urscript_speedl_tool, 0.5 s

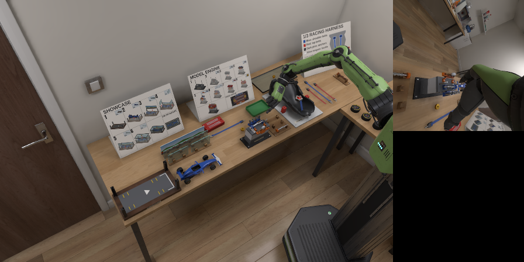R 401 1255 1229, -53 85 0, -15 -10 -98, 69, tips 15 -12 123, 15 102 125, 6 44 74, -10 40 66. Base. Camera 1447, 0 77 64, 100 0 0

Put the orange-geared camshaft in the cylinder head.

speedl(in_tool([0.189, -0.019, 0.034, 0.16, 0.70, 0.89]), a=5)
rq_move(64)
set_thumb([0.000, 0.000, 0.000])
set_index([0.000, 0.000, 0.000])
set_middle([0.000, 0.000, 0.000])
set_ring([0.000, 0.000, 0.000])
set_base([0.000, 0.000, 0.000])
